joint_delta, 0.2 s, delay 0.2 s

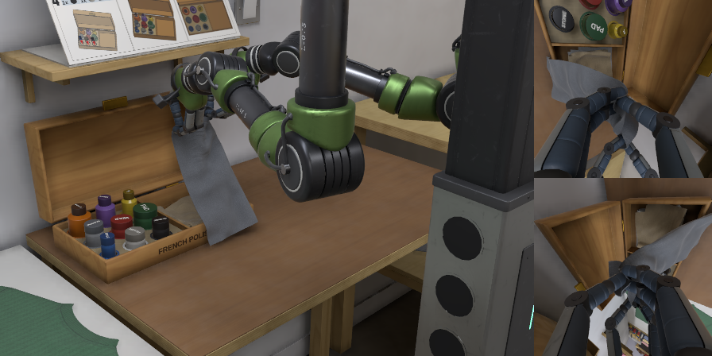R joints -27 -1 106 -15 -31 -148, 581 36 1086, 49 37 -79, -84 -5 -54, 0, tips 0 -5 142, 12 7 146, -12 6 145. L joints -13 -9 114 -16 -33 -156, 574 122 1071, 54 -13 -83, 84 5 54, 0, tips 0 1 140, 12 -5 144, -12 -7 145. Torso joints 802. Base. Camera -578 879 1527, 70 -60 -39, -65 -76 1

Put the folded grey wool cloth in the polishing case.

R518531403445628537500t500507497i500492497m500493497 L501533404382613599500t500483490i500517491m500518491 B500500500
